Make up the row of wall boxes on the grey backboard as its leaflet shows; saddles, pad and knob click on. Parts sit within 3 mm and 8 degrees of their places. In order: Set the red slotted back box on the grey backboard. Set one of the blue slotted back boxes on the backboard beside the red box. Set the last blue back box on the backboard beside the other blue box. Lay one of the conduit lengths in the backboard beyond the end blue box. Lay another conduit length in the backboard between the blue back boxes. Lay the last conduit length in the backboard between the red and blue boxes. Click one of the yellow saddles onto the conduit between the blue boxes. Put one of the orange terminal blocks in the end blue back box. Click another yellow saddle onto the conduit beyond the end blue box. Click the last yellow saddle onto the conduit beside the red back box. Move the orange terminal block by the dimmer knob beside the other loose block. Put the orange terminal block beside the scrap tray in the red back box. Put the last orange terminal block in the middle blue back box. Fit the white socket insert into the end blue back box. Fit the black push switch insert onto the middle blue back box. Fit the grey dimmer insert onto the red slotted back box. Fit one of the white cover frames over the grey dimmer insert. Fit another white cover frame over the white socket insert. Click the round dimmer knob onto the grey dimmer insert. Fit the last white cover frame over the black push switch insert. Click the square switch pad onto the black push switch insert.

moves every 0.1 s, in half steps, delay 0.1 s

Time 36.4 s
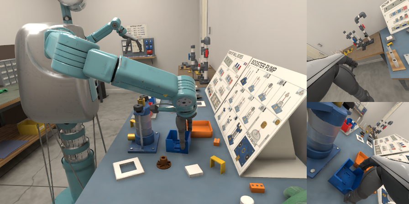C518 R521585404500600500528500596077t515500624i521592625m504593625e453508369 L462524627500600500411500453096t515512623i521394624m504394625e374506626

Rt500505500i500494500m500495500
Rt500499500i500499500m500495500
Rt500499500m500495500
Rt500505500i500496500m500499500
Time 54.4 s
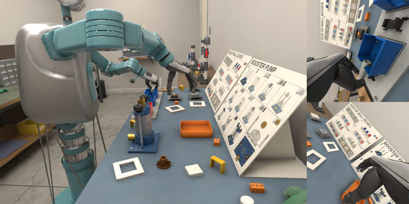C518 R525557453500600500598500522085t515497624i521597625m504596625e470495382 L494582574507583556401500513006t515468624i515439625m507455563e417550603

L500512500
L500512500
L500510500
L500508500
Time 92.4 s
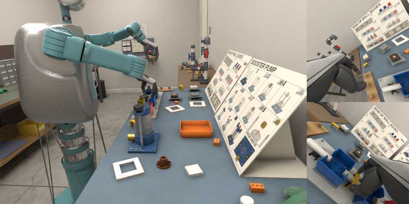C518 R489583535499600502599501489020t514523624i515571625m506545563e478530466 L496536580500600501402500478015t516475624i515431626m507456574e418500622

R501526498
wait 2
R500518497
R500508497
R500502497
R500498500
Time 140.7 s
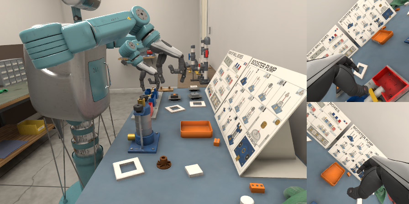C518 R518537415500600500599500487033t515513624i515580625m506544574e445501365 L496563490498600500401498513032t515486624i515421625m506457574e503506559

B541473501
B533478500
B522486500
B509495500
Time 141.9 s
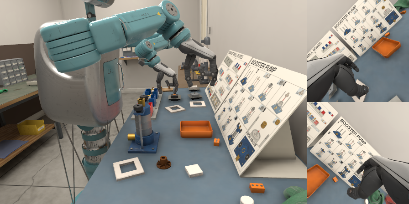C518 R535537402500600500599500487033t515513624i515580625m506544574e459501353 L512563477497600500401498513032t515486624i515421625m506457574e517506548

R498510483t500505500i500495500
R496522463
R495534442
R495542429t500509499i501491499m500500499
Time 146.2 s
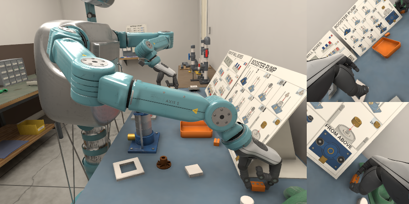C518 R557587350500600500599500485013t515527624i515566626m506544568e464520358 L513563477497600500401497513032t515486624i515421625m506457574e517506548

R473436504500488500500m500500497
R451442510500484500500
R432452515500484500500m500500497
R422464530502482501500
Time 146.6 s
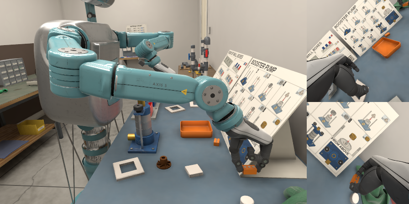C518 R548576352500600500600500495013t515527624i515567626m506544565e453513351 L513563477497600500401497513032t515486624i515421625m506457574e517506548

R420472549502480501500
R425482568502480501500m500501498
R435492581502480501500
R447500591502480501500
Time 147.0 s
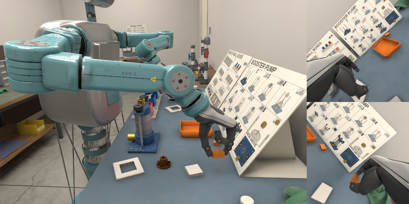C518 R532571364500600500600500510014t515527624i515567626m506545563e439509347 L512563477497600500401497513032t515486624i515421625m506457574e517506548

R459506595502478501500
R479512596502480501500
R497520593502482501500
R515528584502482501500e545518511
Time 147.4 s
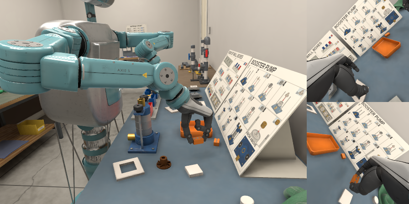C518 R527573382500600500598500522014t515527624i515567626m506545563e438509347 L512562477497600500401498513032t515486624i515421625m506457574e517506548

R522536572502482501500e554518515
R521542550500486500500e544522515
R513546531500488500500
R506542515500492500500
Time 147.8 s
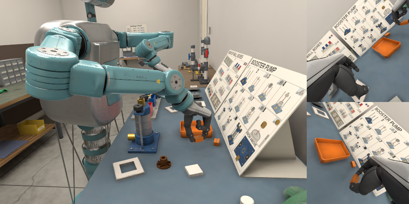C518 R531582396499600500594501534014t515527624i515567626m506545562e449515350 L513563477497600500401498513032t515486624i515421625m506457574e517506548

R502532504501494498500
R500522500
R500514500
R500506500
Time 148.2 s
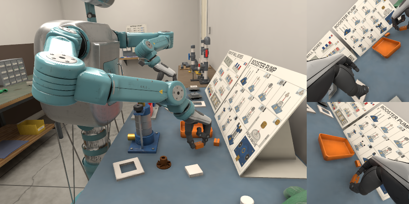C518 R531587396499600501593500537014t515527624i515567626m506545562e450517351 L512562477497600500401498513032t515486624i515421625m506457574e517506548

R500502500
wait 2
R500502500
R500506500
R500510500
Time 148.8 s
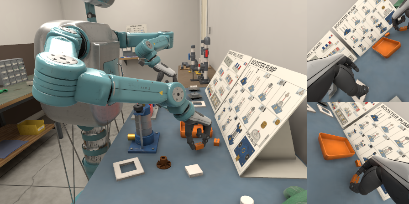C518 R531588396500600501593500537014t515527624i515567626m506545562e450517351 L513563477497600500401498513032t515486624i515421625m506457574e517506548

R500512500502500501500
R500512500
R500510500
R500508500501500498500
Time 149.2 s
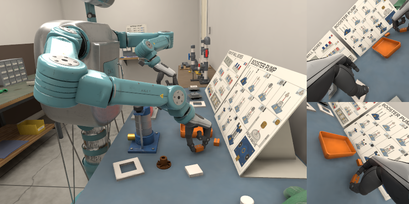C518 R531590396499600501593500537014t515527624i515567626m506545562e450518352 L513563477497600500401498513032t515486624i515421625m506457574e517506548

R500508500
hold
R498504499
hold
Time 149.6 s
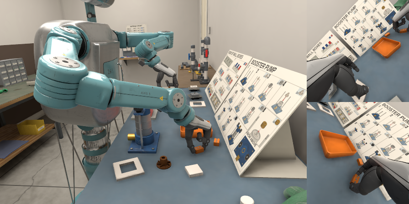C518 R531591396500600502593499537014t515527624i515566626m506545562e450519352 L512562477497600500401498513032t515486624i515421625m506457574e517506548

R500500500
hold
hold
hold
hold
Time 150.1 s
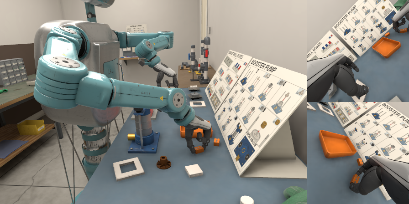C518 R531591396500600502593499537014t515526624i515567626m506545562e450519352 L513563477497600500401498513032t515486624i515421625m506457574e517506548

hold
Rt500510498i501490498
R498500499t500504499i500496499
Rt500499500i500501500
Rt500499500
Rt500498500i500502500
Rt500498500i500502500
Rt500496500i500505500m500500501
Rt500494500i500508500m500499505
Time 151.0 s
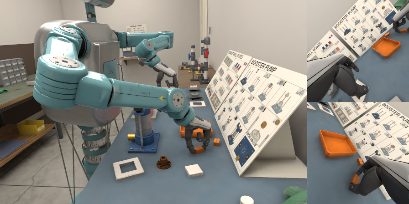C518 R531591396500600502593499537017t515524624i515569626m506545562e450519352 L513563477497600500401498513032t515486624i515421625m506457574e517506548

Rt500496500m500498507
Rt500497500i500503500m500499509
hold
Ri500499500m500501504
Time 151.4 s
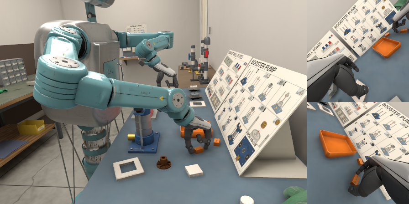C518 R531591396500600502593500537025t515519624i515576626m506543569e450519352 L513563477497600500401498513032t515486624i515421625m506457574e517506548

Rm500500502
hold
Rm500500501
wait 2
R500482500 L512498514
R500466500t500503500i500496500 L525496533
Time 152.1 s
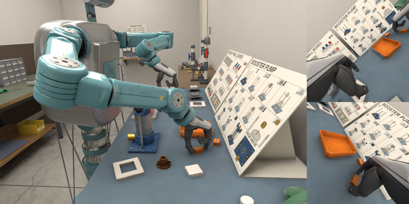C518 R531591396500600502593500537026t515519624i515575626m506543574e450518351 L513563477497600500401497513032t515486624i515421625m506457574e517506549

R502462501500502500500t500505500i500494500 L537494553
R502470501500508500500i500494500 L547492566
R504472501500514500500t500504500 L555492575e472484596
R509470505499522502500t500504499i500495499 L560492582500500497500e464482596
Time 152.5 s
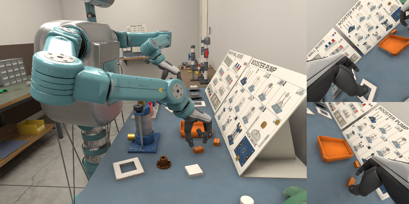C518 R531584396500600502594499534019t515522624i515571626m506543574e449516351 L520561487497600500401497513032t515486624i515421625m506457574e514505561

R518472512499528502500t500501500i500499500 L563490584e458484594
R529476518499534502500t500501500 L563490584e453488588
R538484520498536499500i500501500 L562492586
R544488522498536499500 L560492584501500498500
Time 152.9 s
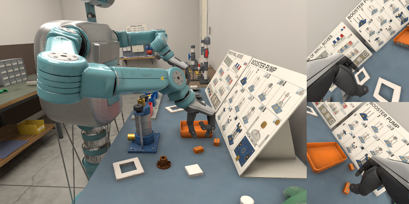C518 R535579399499600502599501516016t515525624i515568626m507543574e453517352 L533559504499600499401499513032t515486624i515421625m506457574e506501581

R542494524500538500500 L562490583
R544494525498538499500 L560490579
R540502524498536499500 L552492570
R534510522499532502500 L542494557500498497500
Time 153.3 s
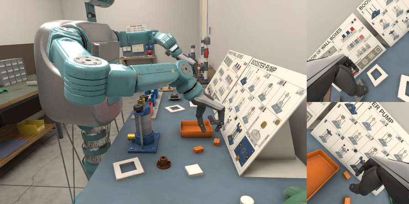C518 R545577404500600501599500485016t515525624i515568625m507543574e466521360 L547557523499600500401499513032t515486624i515421625m506457574e494501595

R524520514499528502500 L530494539e483492515
R515524507498522499500 L518496525
R506522502498516499500 L510498513
R502518501500512500500
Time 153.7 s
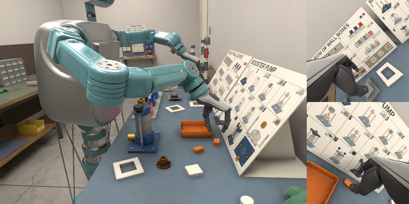C518 R549580407500600500595500468016t515525624i515568625m507543574e471524365 L552556531500600500401500512032t515486624i515421625m506457574e491500598

R500514500
R500512500
hold
hold
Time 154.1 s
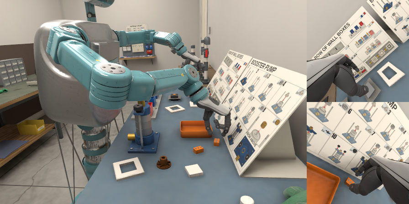C518 R549583407500600500593500463016t515525624i515568625m507543574e472526367 L553556531500600500401500512032t515486624i515421625m506457574e491500598

R500502500
hold
hold
hold
R500510500
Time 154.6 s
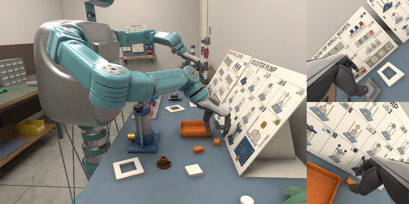C518 R549584407500600500593500463016t515525624i515568625m507543574e472526367 L553556531500600500401500512032t515486624i515421625m506457574e491500598

R498520499e503502503
R498524499498502499500
R500518500498502499500
R499514502
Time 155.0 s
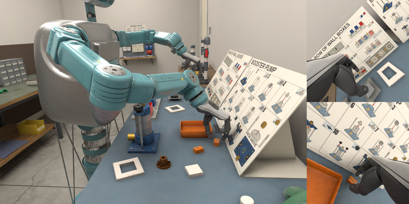C518 R549588407500600500593500462016t515525624i515568625m507543574e472527367 L553556531500600500401500512032t515486624i515421625m506457574e491500598

R500508500
hold
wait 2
Rt500505500i500495500
R500500500
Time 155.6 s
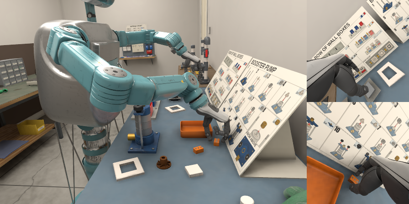C518 R549589407500600500593500462016t515525624i515568625m507543574e472528368 L553556531500600500401500512032t515486624i515421625m506457574e491500598

hold
Rt500504500i500495500
Rt500504500i500495500
Rt500504500i500495500
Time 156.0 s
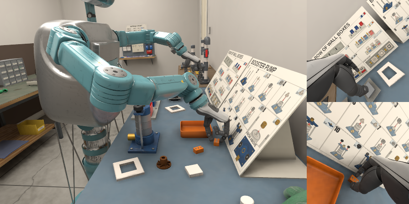C518 R549589407500600500593500462007t515531624i515562626m507543574e472528368 L553556531500600500401500512032t515486624i515421625m506457574e491500598

Rt500501500i500498500
Rt501503499i501496499m500500498
Rm500500497
Rt500506499i501494499m500500497
Rm500500497
Rm500500497
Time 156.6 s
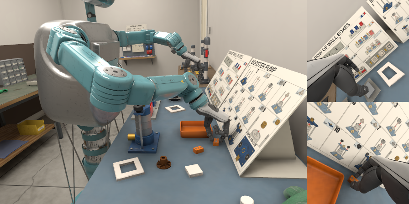C518 R549589407500600500593500462005t515531624i516560626m507544572e472528368 L553556531500600500401500512032t515486624i515421625m506457574e491500598

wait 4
Rt500502499i500498499
Rt500499500i500499500
Ri500501500
Rt500499500i500502500
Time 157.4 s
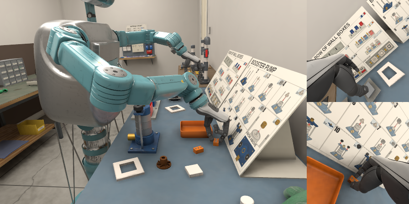C518 R549589407500600500593500462007t515530625i516561626m507544569e472528368 L553556531500600500401500512032t515486624i515421625m506457574e491500598

Rt500498500i500503500
Rt500497500i500503500
Rt500496500i499505500m500500502
Rt500499500m500499503
Ri499502499m500499503
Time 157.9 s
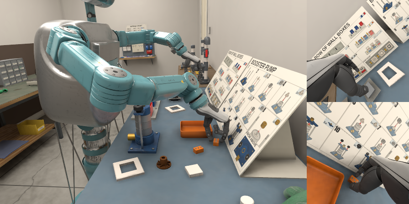C518 R549589407500600500593500462012t515527625i515566626m507543570e472528368 L553556531500600500401500512032t515486624i515421625m506457574e491500598

Ri500500499m500500502
Rm500500502
R500502500
Rm499500502
R500502500
Rt500504499i500498500
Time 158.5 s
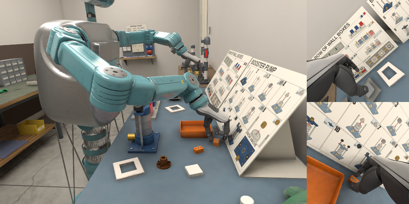C518 R549589407500600500593500462011t515528625i515566625m506543574e472528368 L553556531500600500401500512032t515486624i515421625m506457574e491500598

Rt500507499i500496500
Rt500506500i500496500
Rt500504500i500495500
Rt501500500i500499500
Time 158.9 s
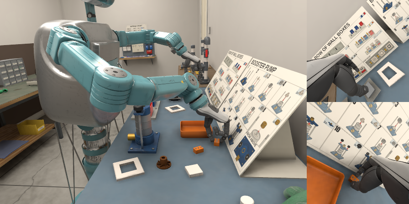C518 R549589407500600500593500462005t515533625i515563626m506543574e472528368 L553556531500600500401500512032t515486624i515421625m506457574e491500598

Rt501502499i501496499m500501498
Rm500500497
Rt500505499i501495499
Ri500496499m500500497
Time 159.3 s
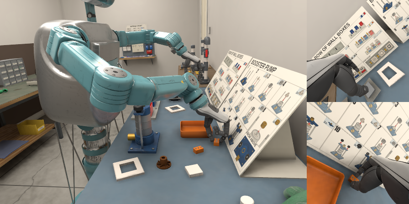C518 R549590407500600500593500462005t515532624i516562625m506543572e472528368 L553556531500600500401500512032t515486624i515421625m506457574e491500598

hold
Rm500500497
hold
hold
R500480500500498500500
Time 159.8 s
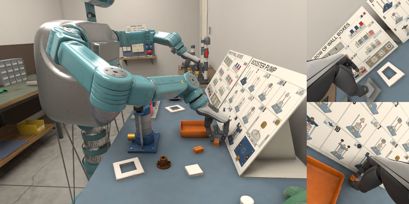C518 R549589407500600500593500462005t515533625i515562625m506543568e472528368 L553556531500600500401500512032t515486624i515421625m506457574e491500598

R499458502
R492440509500496500500
R485436522500494500500
R476446537500494500500
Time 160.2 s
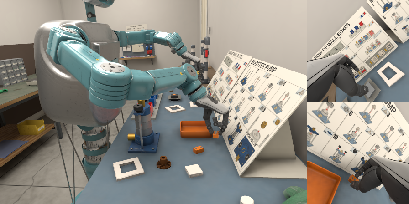C518 R548579409500600500594500465005t515533625i515562625m506543568e472524366 L553556531500600500401500512032t515486624i515421625m506457574e491500598

R463464552500494500500
R451480571500492500500e515496510
R445490581502490501500
R446498577500492503500
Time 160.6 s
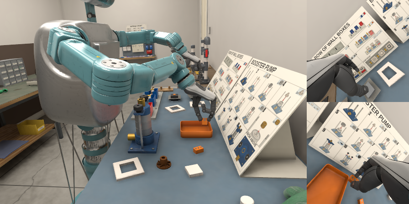C518 R538573422501600500596499470005t515533625i515562625m506543568e474524367 L553557531500600500401500512032t515486624i515421625m506457574e491500598

R453500565499494502500
R467502548500494500500
R479502532
R490500515
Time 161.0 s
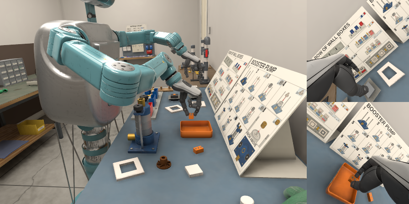C518 R531573433500600500597500474005t515533625i515562625m506543568e478526372 L553556531500600500401500512032t515486624i515421625m506457574e491500598

hold
hold
hold
B497502500
B487508500
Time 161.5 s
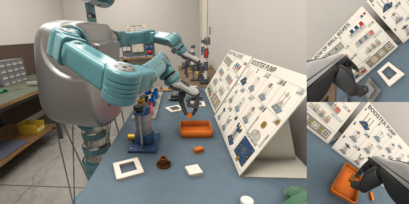C518 R530573434500600500597500474005t515533625i515562625m506543568e478526372 L553556531500600500401500512032t515486624i515421625m506457574e491500598

B473515500
B461522500
B455526499
B454528499
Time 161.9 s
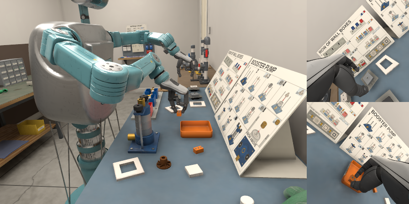C518 R518573443500600500597500474005t515533625i515562625m506543568e468526379 L541556540500600500401500512032t515486624i515421625m506457574e482500605

B457525500
B465520500
B477513500
L503502497
